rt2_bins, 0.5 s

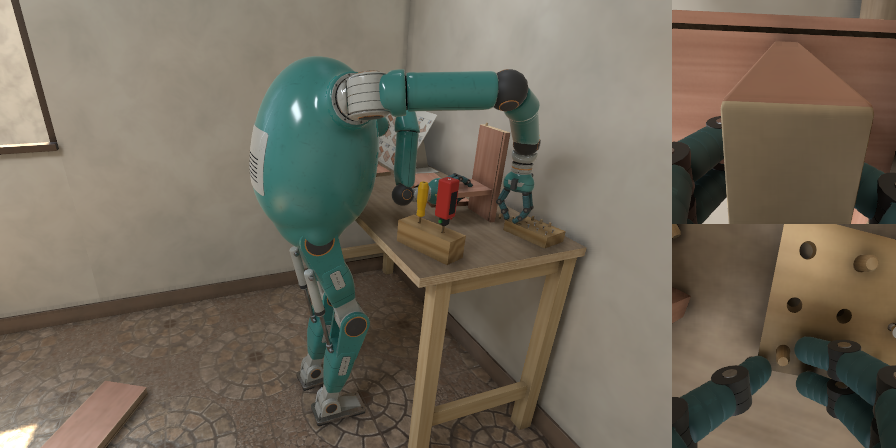R 534 -259 813, 0 0 -100, 42 -91 0, 14, tips 0 -16 145, 12 14 147, -12 15 147. L 470 -100 862, 100 -10 0, 0 1 -100, 11, tips 0 14 144, 12 -14 146, -12 -14 145. Base. Camera -434 -1180 1325, 34 85 -41, 93 -37 1

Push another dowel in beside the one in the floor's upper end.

0 128 128 128 128 128 128 247 128 132 128 128 124 128 128 124 128 128 128 128 128 128 128 255 128 128 128 128 128 128 128 128 128 128 128 128
